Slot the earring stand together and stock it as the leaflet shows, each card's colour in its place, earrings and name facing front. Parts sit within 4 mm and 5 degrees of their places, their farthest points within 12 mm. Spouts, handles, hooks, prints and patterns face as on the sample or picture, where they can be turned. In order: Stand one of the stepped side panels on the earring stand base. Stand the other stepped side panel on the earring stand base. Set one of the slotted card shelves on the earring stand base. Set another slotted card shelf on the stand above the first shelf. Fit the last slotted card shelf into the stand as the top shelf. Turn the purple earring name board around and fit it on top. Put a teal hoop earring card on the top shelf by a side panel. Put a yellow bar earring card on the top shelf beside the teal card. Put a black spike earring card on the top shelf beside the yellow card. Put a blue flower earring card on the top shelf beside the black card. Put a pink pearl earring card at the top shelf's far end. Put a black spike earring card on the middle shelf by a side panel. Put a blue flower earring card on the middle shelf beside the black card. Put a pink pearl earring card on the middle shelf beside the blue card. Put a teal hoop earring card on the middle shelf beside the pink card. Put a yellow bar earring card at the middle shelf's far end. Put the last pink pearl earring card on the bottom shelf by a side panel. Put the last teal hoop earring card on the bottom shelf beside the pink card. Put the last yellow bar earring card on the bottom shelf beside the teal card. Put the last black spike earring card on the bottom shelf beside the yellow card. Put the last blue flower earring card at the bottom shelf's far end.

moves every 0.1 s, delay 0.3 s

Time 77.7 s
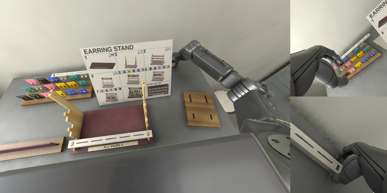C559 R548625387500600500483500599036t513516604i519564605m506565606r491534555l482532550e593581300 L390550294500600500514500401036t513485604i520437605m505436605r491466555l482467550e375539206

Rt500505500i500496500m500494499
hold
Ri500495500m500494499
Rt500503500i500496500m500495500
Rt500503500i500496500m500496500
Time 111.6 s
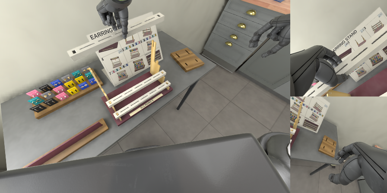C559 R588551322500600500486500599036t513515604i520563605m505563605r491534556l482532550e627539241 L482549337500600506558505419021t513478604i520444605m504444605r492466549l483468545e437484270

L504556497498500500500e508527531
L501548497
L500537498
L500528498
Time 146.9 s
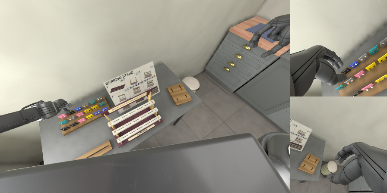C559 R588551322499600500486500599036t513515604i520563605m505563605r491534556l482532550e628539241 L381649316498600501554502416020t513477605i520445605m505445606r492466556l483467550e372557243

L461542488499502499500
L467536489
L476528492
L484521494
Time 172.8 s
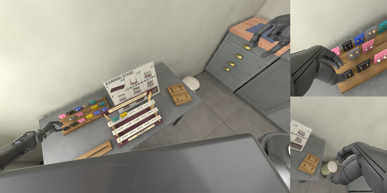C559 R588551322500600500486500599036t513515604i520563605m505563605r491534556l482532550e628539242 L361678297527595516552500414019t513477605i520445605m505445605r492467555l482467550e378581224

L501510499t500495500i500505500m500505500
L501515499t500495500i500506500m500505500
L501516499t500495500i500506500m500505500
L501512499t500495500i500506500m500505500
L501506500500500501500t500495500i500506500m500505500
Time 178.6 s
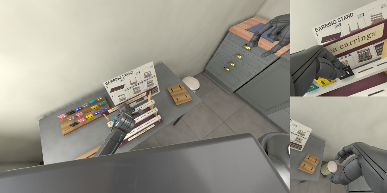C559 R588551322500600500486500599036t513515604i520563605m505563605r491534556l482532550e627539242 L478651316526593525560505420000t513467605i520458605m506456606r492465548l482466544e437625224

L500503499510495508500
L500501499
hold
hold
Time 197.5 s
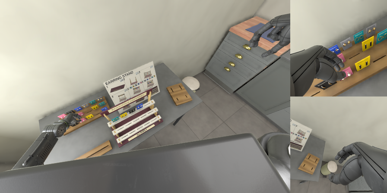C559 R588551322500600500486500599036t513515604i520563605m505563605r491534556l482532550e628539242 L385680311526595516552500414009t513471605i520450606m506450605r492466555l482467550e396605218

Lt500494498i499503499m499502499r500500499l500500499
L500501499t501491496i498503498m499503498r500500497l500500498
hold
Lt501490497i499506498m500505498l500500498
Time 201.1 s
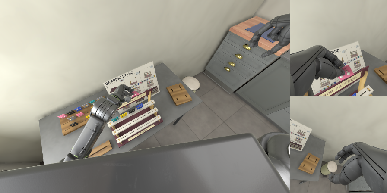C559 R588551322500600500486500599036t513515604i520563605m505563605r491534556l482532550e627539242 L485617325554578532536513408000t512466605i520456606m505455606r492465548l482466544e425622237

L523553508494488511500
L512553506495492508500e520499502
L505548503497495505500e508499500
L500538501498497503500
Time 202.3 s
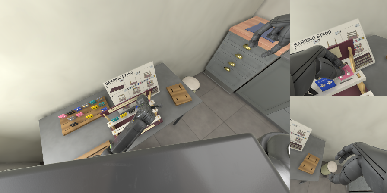C559 R588551322499600500486500599036t513515604i520563605m505563605r491534556l482532550e627539242 L503648329529589534553515416000t512466605i520456606m506455606r492465548l482466544e451625239

hold
L498499499
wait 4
L500501497499498500500
L500503496497496500500
L499505497
L498506498498497500500
L497506500
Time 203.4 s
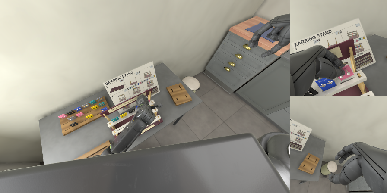C559 R588551322499600500486500599036t513515604i520563605m505563605r491534556l482532550e627539242 L503648329529589534554514417000t512466605i520456606m506455606r492465548l482466544e451625239

L499505501498499503500e499499508
L501504501496500506500e500498517
L503504502496499509500e501497522
L503505502499497510500e502496520
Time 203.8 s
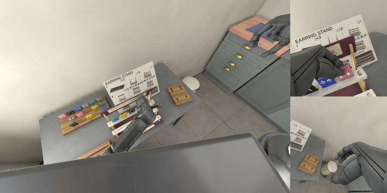C559 R588551322499600500486500599036t513515604i520563605m505563605r491534556l482532550e627539242 L502650329528590533556512418000t512466605i520456606m505455606r492465548l482466544e453625239

L501505503504494510500e503496517
L500504502507493509500e503497513
Le502498509
L499501500
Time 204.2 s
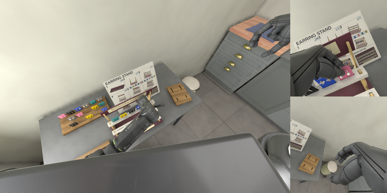C559 R588551322499600500486500599036t513515604i520563605m505563605r491534556l482532550e627539242 L503652330518593531557516419000t512466605i520456606m506455606r492465548l482466544e453624244

hold
hold
L499500499
Lt501491497
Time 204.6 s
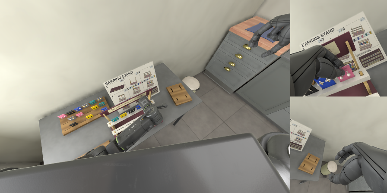C559 R588551322499600500486500599036t513515604i520563605m505563605r491534556l482532550e627539242 L503653331510592537559524423000t513466605i520456606m506455606r492465548l482466544e453623247

L499500499502500501500t500496499i499502499m500502499
L500500498505499503500t500501500i500499500m500499500
L500501498507498505500t500501500i500499500
L500501498509498506500t500502500i500498500m500498500
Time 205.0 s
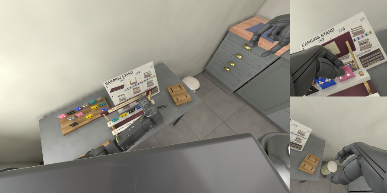C559 R588551322499600500486500599036t513515604i520563605m505563605r491534556l482532550e627539242 L503653331510592537559524423000t513466605i520456606m506455606r492465548l482466544e453623248

L500500498510498507500t500502500i500498500m500498500
L500500498510498507500t500504500i500496500m500496500
L500500498507498505500t500509500i500492500m500492500r500501502l500501502e507500497
Lt500508499i500492499r500502503l501502503
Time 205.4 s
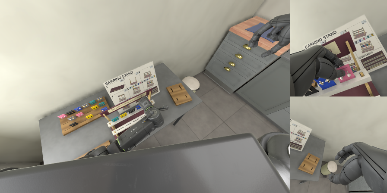C559 R588551322499600500486500599036t513515604i520563605m505563605r491534556l482532550e627539242 L503653331505590544559533426002t512468605i520454606m506453606r492465548l482466544e454623247

L500496498503499502500r500501505
L500493498504500502500i500498500l501501502
L500489498505500503500r500499503e505500495
L500487498506500504500m500500499r500500502l500500502e506500494
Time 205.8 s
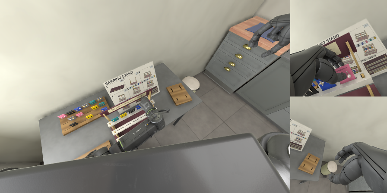C559 R588551322499600500486500599036t513515604i520563605m505563605r491534556l482532550e627539242 L503653331499586551559542430017t512475605i520446605m506445606r492466551l482467546e455623246

L500485498506500504500e506500493
L500484498506500504500e505501494
L497478497l500500501e502501493
L492468497501501501500e500502490
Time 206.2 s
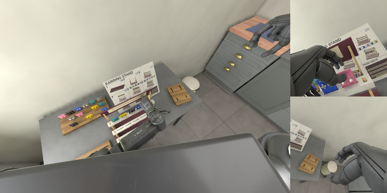C559 R588551322499600500486500599036t513515604i520563605m505563605r491534556l482532550e627539242 L503650330496583555557547433019t512477604i520445605m506445605r492466555l482468549e456623245

L480460494498502500500e491503486
L467455491495504498500e488505477
L454458489494505498500e488505465
L443464488493505497500e492503457
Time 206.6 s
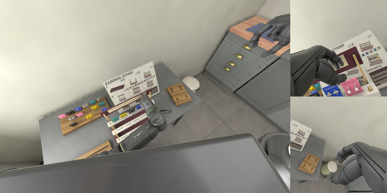C559 R588551322499600500486500599036t513515604i520563605m505563605r491534556l482532550e627539242 L502643330494581558555551435019t512477604i520445605m506445605r492466555l482468550e457624243

L435475489493505498500e485502462
L430484490493504498500
L429492492493504498500
L429498494493504498500
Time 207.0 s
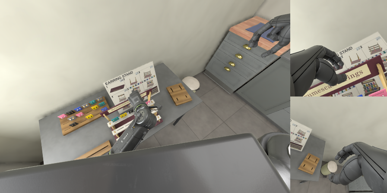C559 R588551322499600500486500599036t513515604i520563605m505563605r491534556l482532550e627540242 L488629327500586552553544427019t512477604i520445605m506445605r492466555l482468550e453625233

L430504496493503499500
L430509497492502499500e462495488
L431514499492501500500
L432518500492500500500
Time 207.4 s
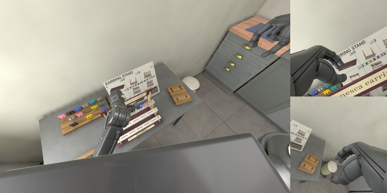C559 R588551322499600500486500599036t513515604i520563605m505563605r491534556l482532550e627539242 L465627325505590544550536421019t512477604i520445605m506445605r492466555l482468550e442625225

L433521501493500500500
L434524503493499500500
L434526503493499501500
L435528504492499501500
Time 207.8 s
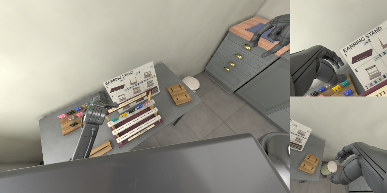C559 R588551322499600500486500599036t513515604i520563605m505563605r491534556l482532550e627539242 L443632324506593535549528417019t512477604i520445605m506445605r492466555l482468550e429623222

L436530504492498502500e465484503
L437531505493498502500
L438532505493498502500
L439533504493498502500
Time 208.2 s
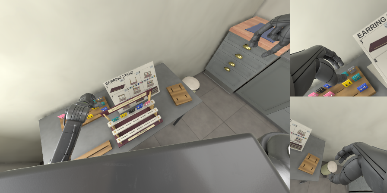C559 R588551322499600500486500599036t513515604i520563605m505563605r491534556l482532550e627539242 L422641326505596527549521415019t512477604i520445605m506445605r492466555l482468550e416619221

L439533503493498502500
L439534503493498502500
L439534502493498502500
L439534501493498502500
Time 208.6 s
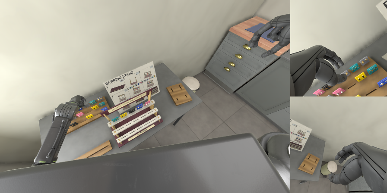C559 R588551322499600500486500599036t513515604i520563605m505563605r491534556l482532550e627539241 L401652328503598519550515415019t512477604i520445605m506445605r492466555l482468550e407614223

L441533499493499501500
L442532497493499501500
L448529496494499501500
L455526495494500501500
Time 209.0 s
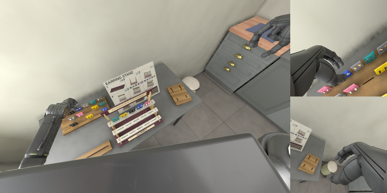C559 R588551322499600500486500599036t513515604i520563605m505563605r491534556l482532550e628539241 L381664328501599511552509415019t512477604i520445605m506445605r492466555l482468550e401610229

L465521495495500501500
L475517496496500501500
L486511497497500500500
L493506498
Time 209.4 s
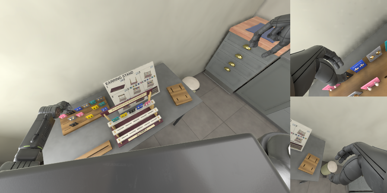C559 R588551322500600500486500599036t513515604i520563605m505563605r491534556l482532550e628539241 L365674327501600503552503414019t512477604i520445605m506445605r492466555l482468550e397606237

hold
hold
hold
hold
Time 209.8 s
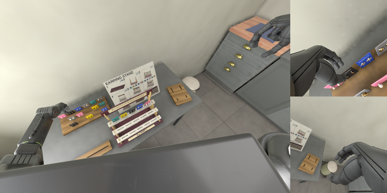C559 R588551322500600500486500599036t513515604i520563605m505563605r491534556l482532550e628539241 L360678326501600500552500414019t512477604i520445605m506445605r492466555l482468550e396605242

hold
L501499499
hold
L501500499
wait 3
L500504499500500501500t500497500i500504500m500503500
L501509499t500496500i500506500m500504500
L501513500t500496500i500506500m500504500
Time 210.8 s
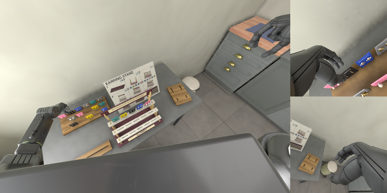C559 R588551322500600500486500599036t513515604i520563605m505563605r491534556l482532550e628539241 L360678326500600500552500414019t512477604i520445605m506445605r492466555l482468550e396605242

L500513500t500496500i499506499m500504500
L500510499t500497500i499506499m500504500
L500505499t500496500i500505500m500505500
Lt500496500i500504500m500505500
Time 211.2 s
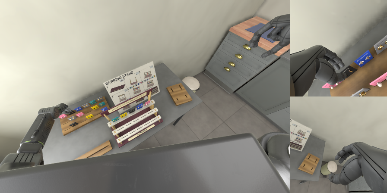C559 R588551322500600500486500599036t513515604i520563605m505563605r491534556l482532550e628539241 L360680327500600500552500414012t513473604i520450606m506448605r492466555l482468550e397606243

Lt500496500i500503500m500505500
Lt500499500i500501500
Lt500496499i499503499m499501499l500499500
Lt501493497i499504498m499501498r500500498l500499498
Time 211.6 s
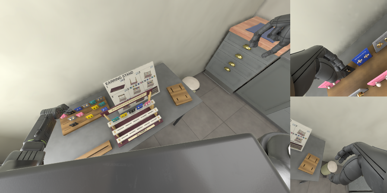C559 R588551322500600500486500599036t513515604i520563605m505563605r491534556l482532550e628539241 L360683327500600500552500414002t513469604i520456605m506454605r492466555l482468550e398606245

L500499499l501500498
L500493499t501493498i499505499m500503499r500500497l501500498
L500485499l501500498
L501476498r500500498l500500498
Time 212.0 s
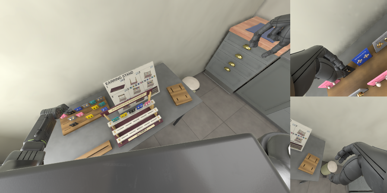C559 R588551322500600500486500599036t513515604i520563605m505563605r491534556l482532550e628539241 L360683327500600500552500414000t513468604i520457605m505456604r492466555l482467549e398606245

L503469496501501500500t500493498m500502499r500500498l500500498
L510460490
L519455482502502499500
L530457473502502499500r499499498l500499499
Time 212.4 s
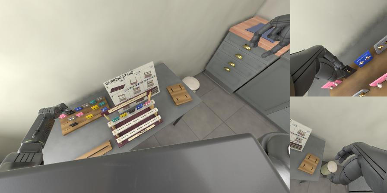C559 R588551322500600500486500599036t513515604i520563605m505563605r491534556l482532550e628539241 L360680327500600500552500414000t513468604i520458606m505456605r492466552l483467547e397605242

L540463465502502498500e489486447
L547471460502502498500
L551478458502502499500
L553484458502502499500
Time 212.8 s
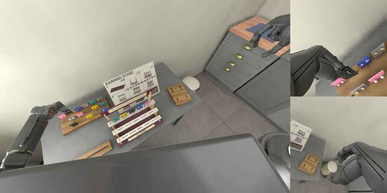C559 R588551322500600500486500599036t513515604i520563605m505563605r491534556l482532550e628539241 L365666322500600502550502414000t512468604i520458605m505456605r492466550l482467545e392602230

L555488459
L556491459501501499500
L558493461501501499500
L559494462502501499500
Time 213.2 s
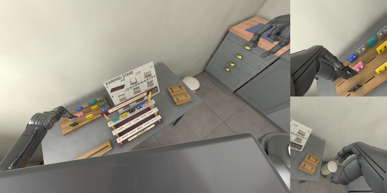C559 R588551322500600500486500599036t513515604i520563605m505563605r491534556l482532550e628539242 L379658311500600504549503413000t512468604i520458605m505456605r491466549l482466544e392600213

L560495465
L561497468502500500500
L563498471e540510472
L564499475502500499500
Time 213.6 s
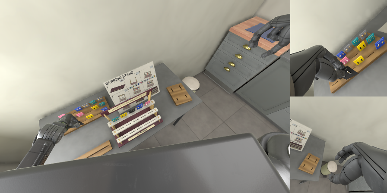C559 R588551322500600500486500599036t513515604i520563605m505563605r491534556l482532550e628539242 L397655298501600505548504412000t512468604i520458605m505456605r491466549l482466544e400601199

L565499480
L566500486502499498500
L567501493503499498500
L565502501503498498500
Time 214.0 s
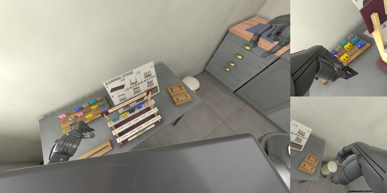C559 R588551322500600500486500599036t513515604i520563605m505563605r491534556l482532550e627539242 L420654287501600508547507412000t512468604i520458605m505456605r491466549l482466544e413605189

L561503509503498497500e544518510
L552505516503498497500e528518519
L542506519503498497500e513517525
L528507518e504514523
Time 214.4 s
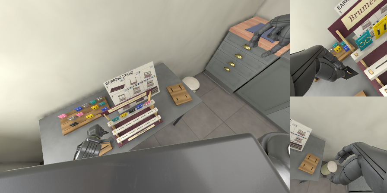C559 R588551322500600500486500599036t513515604i520563605m505563605r491534556l482532550e627539242 L439654284502599510548508413000t512468604i520458605m505456605r491466549l482466544e431610186

L518507514502499498500e499511519
L509506509
hold
hold
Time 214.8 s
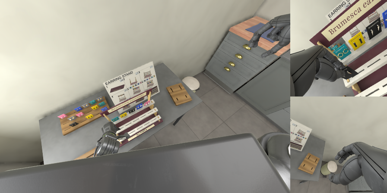C559 R588551322499600500486500599036t513515604i520563605m505563605r491534556l482532550e627539242 L456656289504599514551510414000t512468604i520458605m505456605r491466549l482466544e438615192

hold
hold
hold
hold
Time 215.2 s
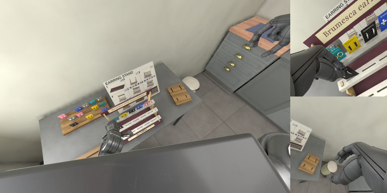C559 R588551322499600500486500599036t513515604i520563605m505563605r491534556l482532550e627539242 L460658292505599515552510415000t512468604i520458605m505456605r491466549l482466544e438617195

L498500499
Lt502493498r500499499l500499499
L498500499
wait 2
L499501500501497499500
L499501499501492499500
L499502499501487499500
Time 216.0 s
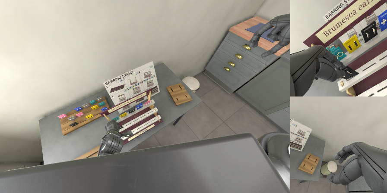C559 R588551322499600500486500599036t513515604i520563605m505563605r491534556l482532550e627539242 L459658292505599515552510415000t513468604i520458605m505456605r491465548l482465544e438617195

L499502499501484499500
L499503499501486500500
L498504500501491500500
L496506501
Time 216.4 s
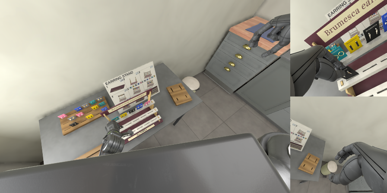C559 R588551322499600500486500599036t513515604i520563605m505563605r491534556l482532550e627539242 L459658292505599516556510418000t513468604i520458605m505456605r491465548l482465543e442617195

L497507501499499502500
L500506502497500506500
L504505503495500509500
L504505503493497507500
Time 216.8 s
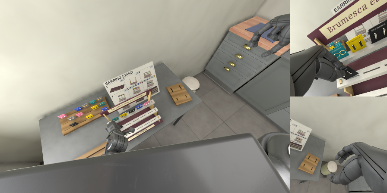C559 R588551322499600500486500599036t513515604i520563605m505563605r491534556l482532550e627539242 L459659292503598518567511427000t513468604i520458605m505456605r491465548l482465543e447617195

L503505504493495504500
L501505503494494501500
L500504502496496500500
hold
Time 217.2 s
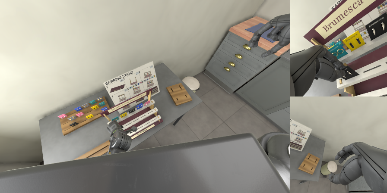C559 R588551322499600500486500599036t513515604i520563605m505563605r491534556l482532550e627539242 L459661293496599513567512427000t513468604i520458605m505456605r491465548l482465543e451618198

L499501500499499500500
hold
hold
Lt501494498m500502500
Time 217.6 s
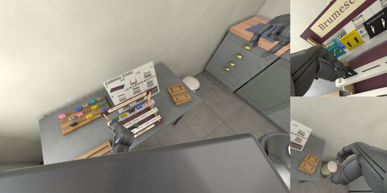C559 R588551322499600500486500599036t513515604i520563605m505563605r491534556l482532550e627539242 L460663293494600507570509430000t513468604i520459605m505455605r491465548l482465543e454619201

Lt500497500i499501500m500501500
Lt500501500i500499500m500500499
Lm500499499
Lt501502500i500498501m500498500
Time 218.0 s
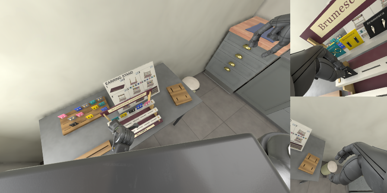C559 R588551322499600500486500599036t513515604i520563605m505563605r491534556l482532550e627539242 L460663293494600507571509430000t512468604i520459605m506455605r491465548l482465543e455620201

Lt501502499i501494501m500497500
Lt501504499i501492501m500495500
Lt500508500i500485501m500492500r500500501l501502502
Lt500506501i500487500r500501505l500501502
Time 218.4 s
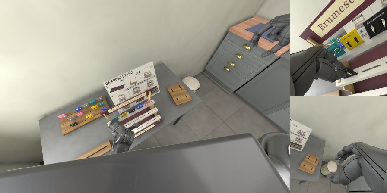C559 R588551322499600500486500599036t513515604i520563605m505563605r491534556l482532550e627539242 L460663293494600507571509430001t512470605i519459605m506454605r491465548l482465543e455620201

Lt500503500i500490499l501502503
Li500497499l500501504
Lr500500502
Lr500500502
